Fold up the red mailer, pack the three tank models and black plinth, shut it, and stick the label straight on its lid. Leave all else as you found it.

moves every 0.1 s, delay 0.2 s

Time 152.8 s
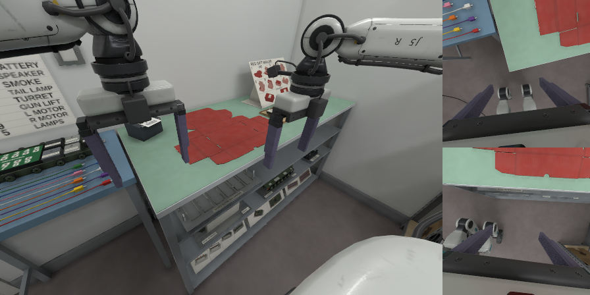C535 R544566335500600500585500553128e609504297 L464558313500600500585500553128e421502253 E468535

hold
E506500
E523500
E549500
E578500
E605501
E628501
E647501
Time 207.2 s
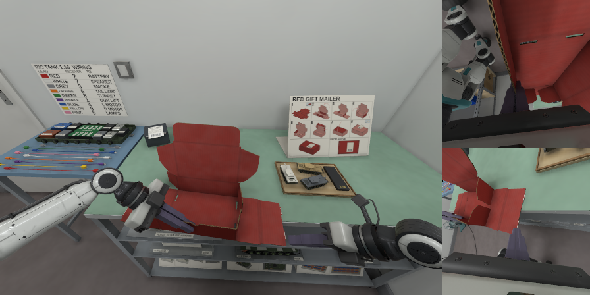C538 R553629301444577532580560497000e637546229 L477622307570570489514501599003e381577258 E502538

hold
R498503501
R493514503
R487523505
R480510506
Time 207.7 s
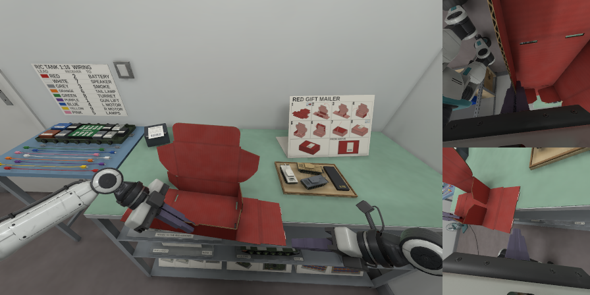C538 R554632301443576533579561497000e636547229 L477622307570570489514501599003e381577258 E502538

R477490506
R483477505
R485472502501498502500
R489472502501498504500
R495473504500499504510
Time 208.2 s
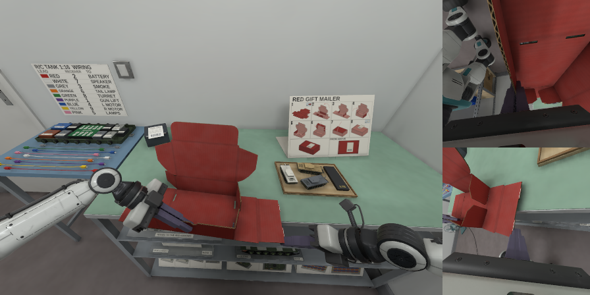C538 R546630303444576533579561496000e635550234 L476622308570571490513501599003e380577258 E502538

R495475508500499503500 L503502499
R496479513500499503520 L503503500499501500500
R496482519500498503500 L505503502
R496484523500498502518 L507503502498501500500
R497483527500499500500 L509504502
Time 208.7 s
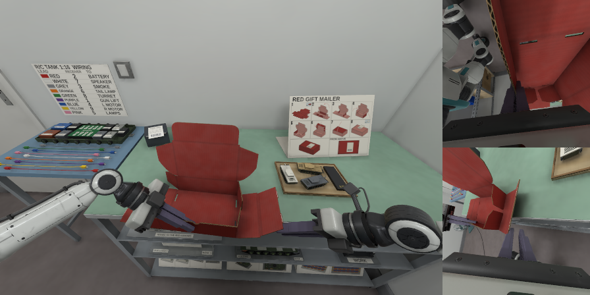C538 R543618307439572531576565498020e635549236 L478621309571570493511500599003e381577258 E502538

R498484527499499498517e493502524 L511502505498501500500
R499485529499499496500 L512502506499500500500
R498486530500499494508 L513502507
R495485529501500493500 L513502507499500500500
R492485529502500491508 L513502508499499500500
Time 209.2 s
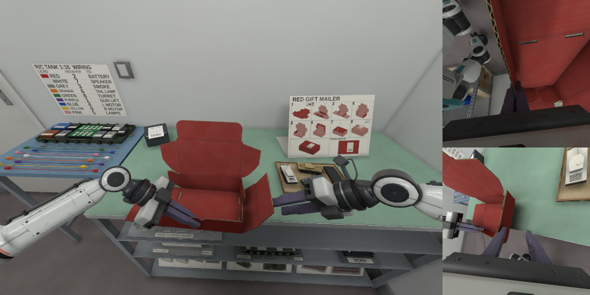C538 R542610320439574528577563500054e633550245 L482621311571570493509501600003e384579261 E502538

R489487528503501489500 L512502508500499500500
R488491528505502487500 L512502507500499500500
R489498527508503486500 L511502507500499499500
R490503526511504486500 L510502507
R491506524514505487500e482500522 L509502506500500500500
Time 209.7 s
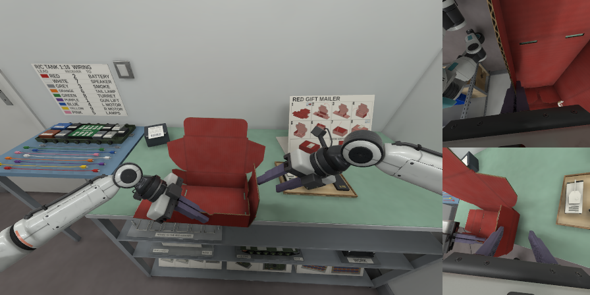C538 R537602337457584533589545502070e622550267 L489622316571571495506502600003e390582266 E502538

R491507521516505487497e482501520 L508502504500499500500
R491506518517506487500 L507501503
R491504515518506487496 L505501502
R491503512517506488500
R491503510516505490496 L503501499
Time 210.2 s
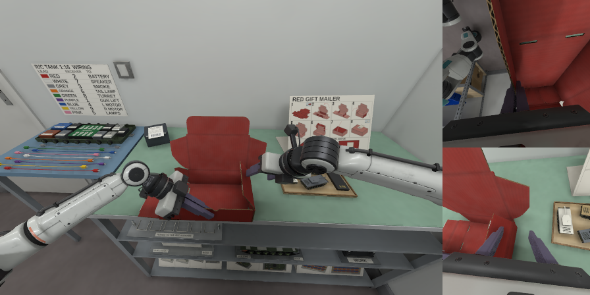C538 R532605347479580556597524503067e614550276 L492622319571571497503502600003e392582268 E502538

R491505507516505491500
R491508505514504491496
R492510504511503493500
R493513503508503495495
R494518501505502497500
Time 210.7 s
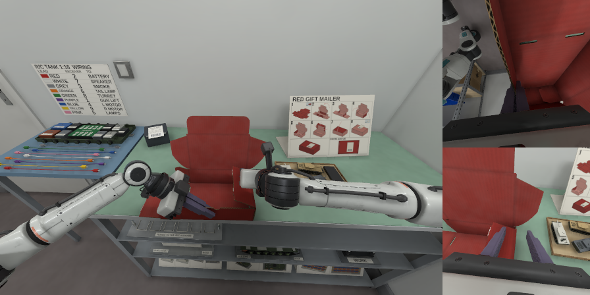C538 R527606352499562579600505498057e601558284 L493622319571571498502501600003e392583268 E502538

R496521501e492509501 L501501499
R500516500
R502509499
R502506499
hold
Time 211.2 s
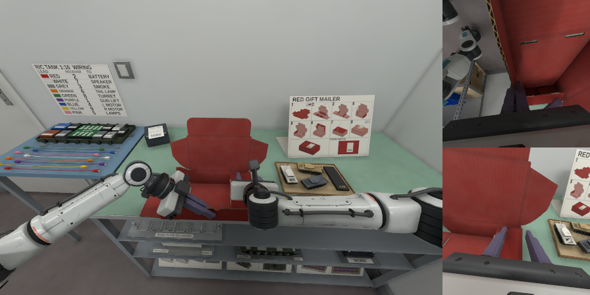C538 R524613353503554584600501496053e595564285 L493622319571570497503501600003e393583268 E502538

hold
R503507499
R503510499498500499497
R503512499
R503512500
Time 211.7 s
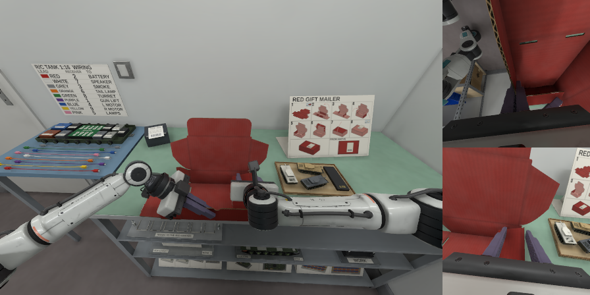C538 R524613353503554584600501496053e595564285 L493622319571570497503501600003e393583269 E502538

R503511500499500500496
R503511499
R504510499499500499497
R503509500
R503506500
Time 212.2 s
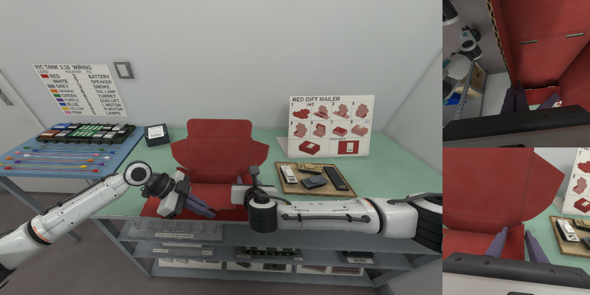C538 R524618353503554584600501496049e595566284 L493622319571570497503501600003e393583269 E502538

hold
hold
R503504500
R504505500499500499496
R505506500
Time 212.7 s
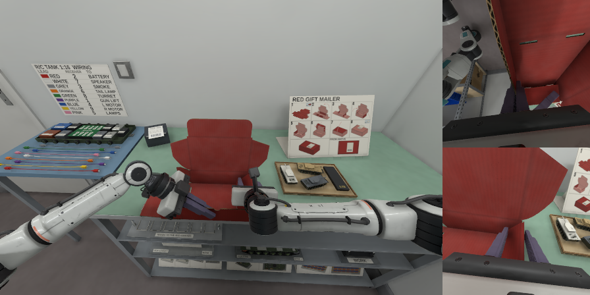C538 R525619353503555584600501496046e595567284 L493622319571570496504501600003e393583269 E502538

R505506499499501500492
R504505499
R503505500499500499488
R504505501
R504505501499500499496
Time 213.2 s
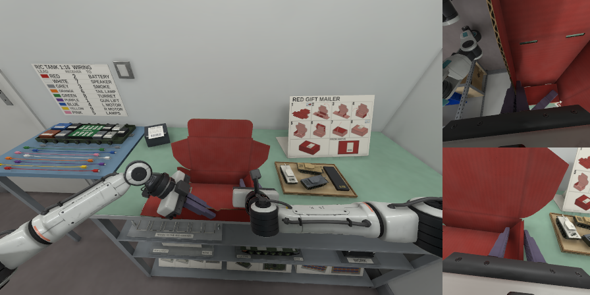C538 R526621352503555584600501496034e596567283 L493622319571570496504501600003e393583269 E502538

R503505500
R502505500500501500496
R502505500
R502505500499500499495
R502505500
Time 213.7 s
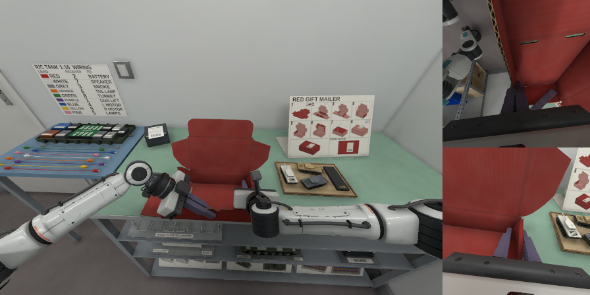C538 R527623352503555584600501496027e596568283 L493622319571570496504501600003e393583269 E502538

R503506500499500499490
R503508500499500499490
R503510500499501499490
R504512500499501498490
R504514500498501498490
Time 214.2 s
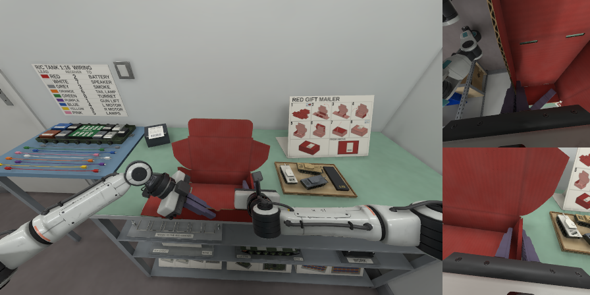C537 R527623353502554584600502496022e597569282 L493622319571570496504501600003e393583269 E502538

R505516501
R505517501e497501502
hold
hold
hold
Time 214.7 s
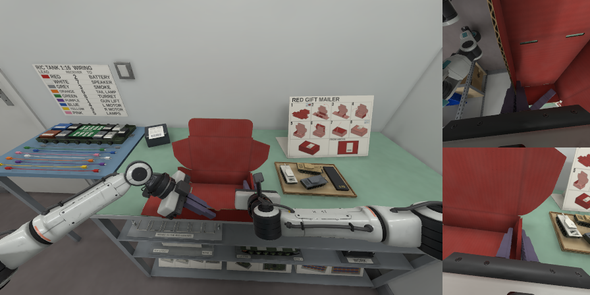C537 R527623353502553585600503496020e597569282 L493622319571570496504501600003e393583269 E502538

R504517501493501497505
R504516501489500498514
R504515501488500498500
R502508503491501498504
R504500501
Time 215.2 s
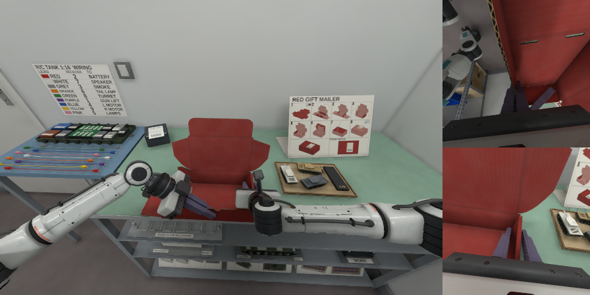C538 R528626352502561579600502497034e598567282 L493622319571570496505501600003e393583269 E502538

R508500500498500499495
R515500500
R520499501500501499491
hold
R511500504500502498472
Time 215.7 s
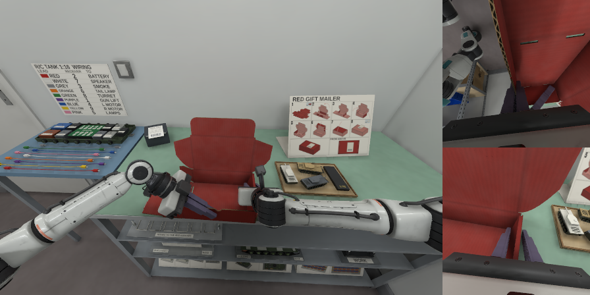C538 R530626351500565576600502498028e599565282 L494622319571570495507501600003e393583269 E502538

R503500504
R500501504e492499506
R494500502e493498505
R492500501
R494500501501498501500
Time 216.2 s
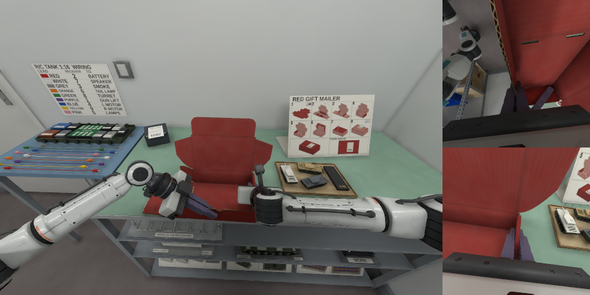C538 R530626352505565576600499494009e597565283 L494622319571570496505500600003e393583269 E502538

hold
hold
hold
R499503500504499500506 L499502501499499500506
R499506500507499500500
R499511501510500500500
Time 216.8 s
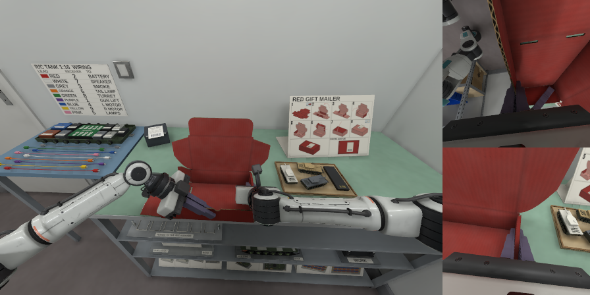C538 R529626352504565576600500495009e597565284 L493622319571570496505501600003e393583269 E502538

R499514500512500500506 L500502501500500500512
R499517498510500500500
R499516497508500500506 L500499502500499500515
hold
R501517497507500499510 L499498501
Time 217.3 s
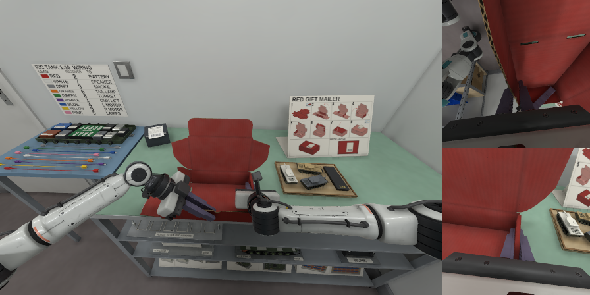C537 R528627354504557582600500495010e597569283 L493622319571570496505501600015e393583269 E502538

R501517497508501499500 L491486502
R503517497509501499500 L481473503
R503518497510501499500 L472468503
R504520496 L468469502500501500497
R504521496508502498500 L470480501504504501500
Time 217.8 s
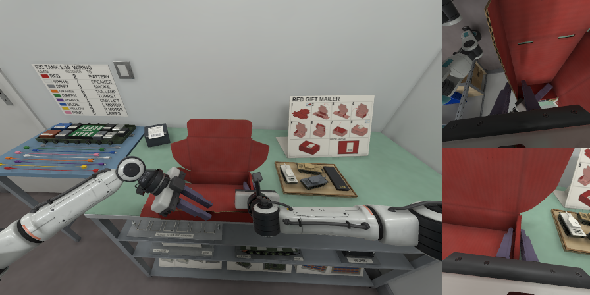C537 R527626354501555583600501497020e597569282 L487614319571570497503501600030e388578268 E502538

L475493500509509503500
R504519495505502499500 L477500498516515506500
R504516495503502499500 L478500496522520508500
R504510496502502499500 L479500494525525510497
R503505498503502499497 L480500494526528512500
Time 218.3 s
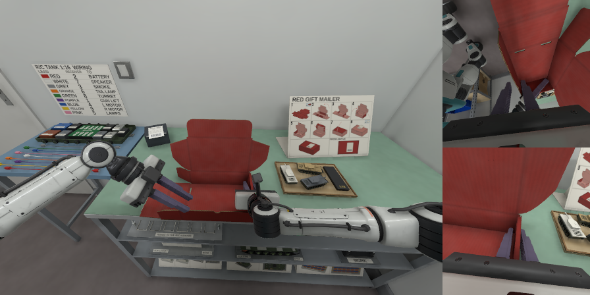C537 R527626354501555583600501498020e597569282 L474607319568574498517487598027e381573264 E502538

R502502501 L480500495524528512497
L479501494520527512500
R500504499503501499497 L477504495515526512497
L476509496512525513500
R501504500503500499497 L479515496509522511497
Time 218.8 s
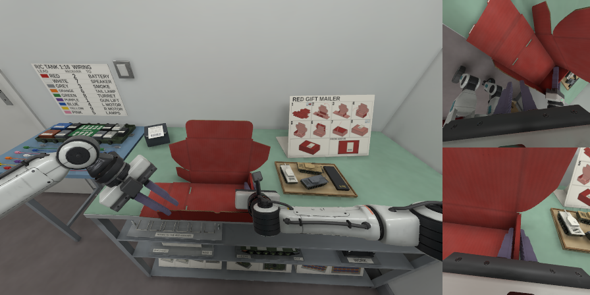C538 R528626353503557582600501496014e597569282 L461607315550587505568457559018e376566260 E502538

R501504499e499501500 L484520497505517508500
R501504499503500500497 L490527498502509505497
L497530498
L500521499500500500497
L500507500500500500500
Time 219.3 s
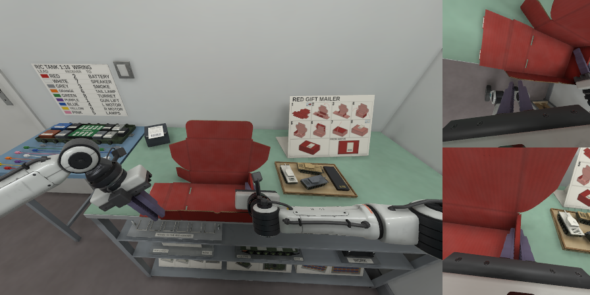C538 R528626353503557582600501496009e597568282 L452618313537593502588464530012e375567259 E502538

L500500500500500500497
L501500500
hold
hold
R501505499503501500495 L500504500
R501505499503501500495 L500507501
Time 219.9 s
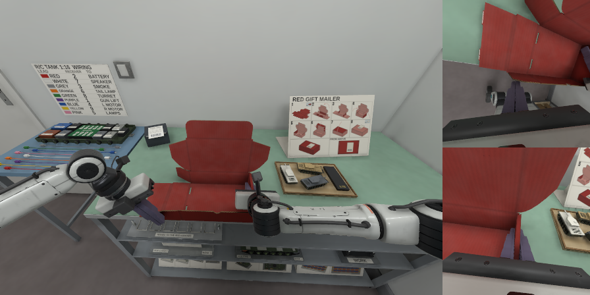C538 R528626353503557582600500496009e597568282 L452621313537593502588464530000e375567258 E502538

R500505499503500500495 L500506509502501500500
L501502519504504500500
L503500528505507501500e510503516
L507500534507510501500
R499505499503500500500 L521500537510513501500
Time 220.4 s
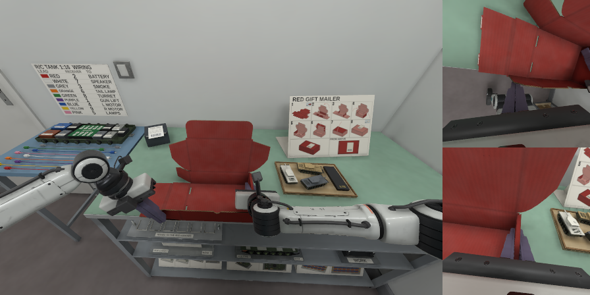C538 R528626353503557582600500496009e597568282 L453623317538593504589463527000e377569260 E502538

L536501533511514502500
R499504499 L544500520510513504500
L542500504508511505500
L536500490506508505500
L529500483505506504500
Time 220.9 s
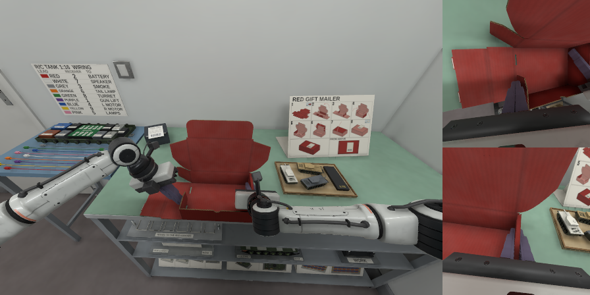C538 R528627353504558582600500495009e597568282 L468623333535593510594465497000e392574276 E502538

L517500485503504502500
L505500493501502500500
L487501509498497498500
L470501521495493495500
L457501515493490494500
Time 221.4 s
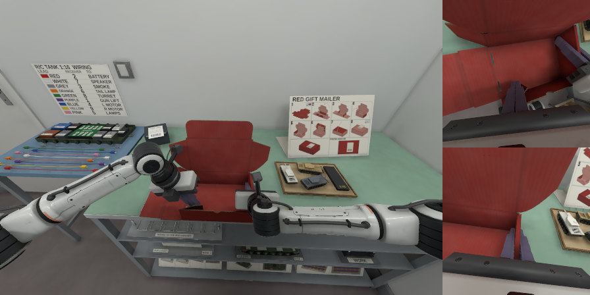C538 R528626353503557582600500496009e597568282 L479623327531594513595471487000e396575278 E502538

L452500505494492493500
L458496507500502491500
L468491516507512490500
L476488526512519489500
L481487534514521490500
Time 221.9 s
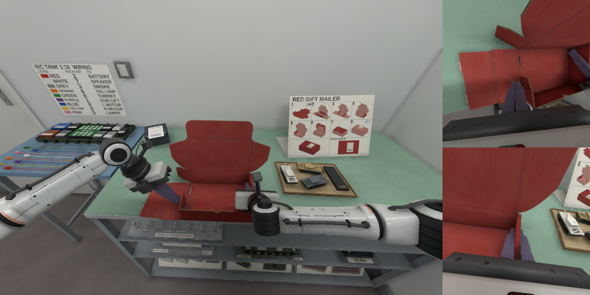C538 R528626353503557582600500496009e597568282 L456622334543590510590457495000e383571267 E502538

L484489540514518492500
L487491545513514495500
L491494549510510497500
L497496551507507499500
L513500549505503500500
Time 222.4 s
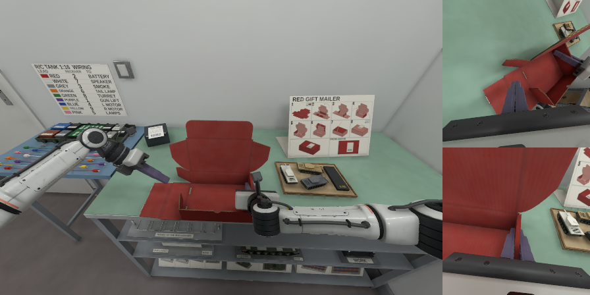C538 R528626353503557582600500496009e597568282 L447616355561579513575449457000e390570276 E502538

L528506542
L534517521
L530524500500500502500e511509502
R500504500 L513520489
L496510487
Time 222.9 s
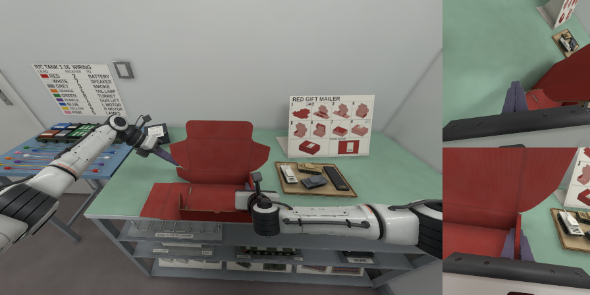C538 R528627353503558582600500496009e597568282 L457619373562577514572451451000e407569289 E502538

L485504477501499500500
L482501467502498501500
L489499462504495503500
L502499461505494504500
L518499463505493504500
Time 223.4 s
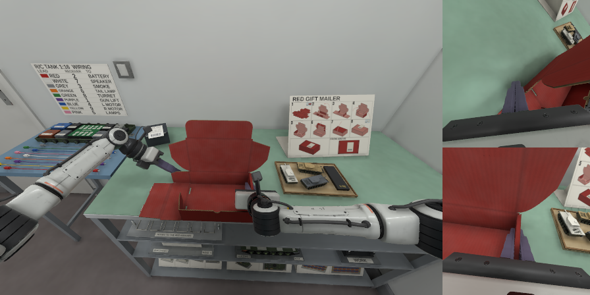C538 R528626353502557582600500497009e597568282 L453623361560578518575454452000e391574275 E502538

L531499467505492505500
L542499478503491507500
L546500492501489509500
L542499507500488509500
L533499517500489508500
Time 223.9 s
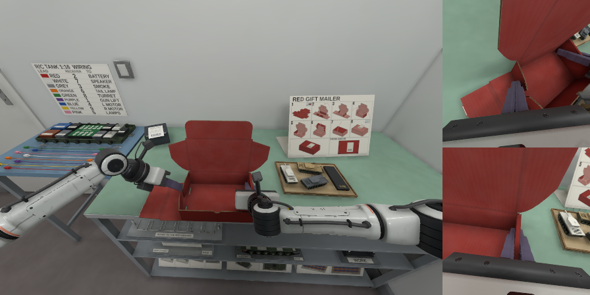C538 R528626353502557582600500497009e597568282 L465623346548582532585466460000e385576266 E502538

L522500519500493505500
L512500514500497503500
L493500498500502498500
R500504500 L473500479500508492500
L457501479500513489500
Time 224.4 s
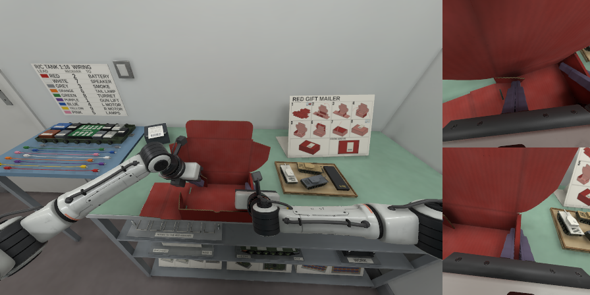C538 R528626353503558582600500496009e597568282 L480623352531587539594478474000e401579280 E502538

L450500492500514488500
L449496497497507489500
L451491490493497491500e470478472
L454488480490490493500
L455487475488487493500
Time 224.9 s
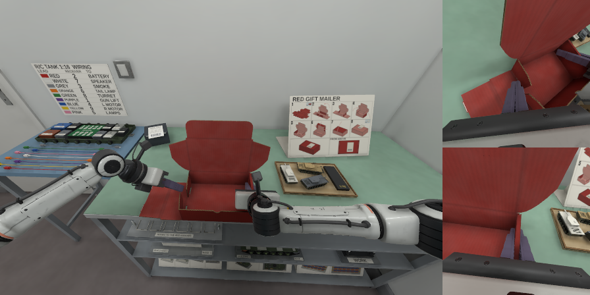C538 R528626352503558582600500496009e597568282 L456621344553579530583459461000e378571260 E502538

L453491474488489491500
L449496476490493489500
R501504500503501501500 L453499480492497489500
R501504500503501502500 L462500483493499491500
R501504500503501505500 L478502486496500497500
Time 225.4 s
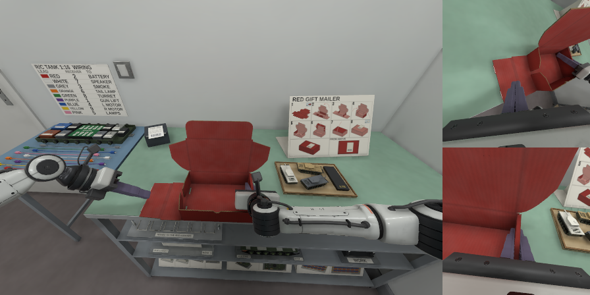C538 R528627353503557582600500496009e597568282 L433617332560576526580442484000e367559245 E502538

R501504500503500507500 L493506490498500505500
R501504500504500507500 L501509493499500511500
R502504500503501506500 L502510496500499514500
R501504500503501504500 L501507498501499510500
L501503499500500504500
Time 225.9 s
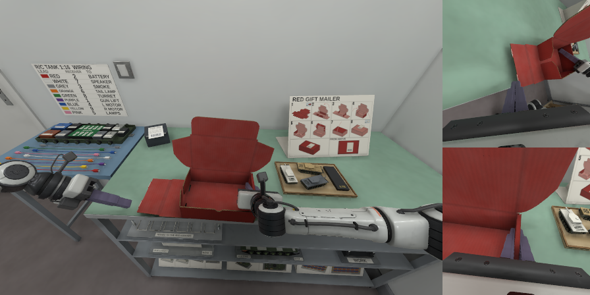C538 R528627353498557582600509496009e600569280 L422619326559578522580442489000e364553239 E502538

hold
hold
L507510500
L514516500
L522506501
